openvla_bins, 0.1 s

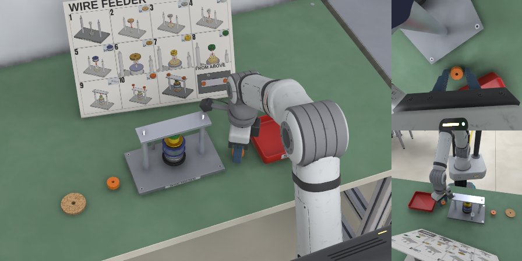R 105 50 1574, -2 65 76, 15 -75 64, 40. Camera 2099, 2 -65 -76

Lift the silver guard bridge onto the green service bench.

129 119 117 128 128 128 137
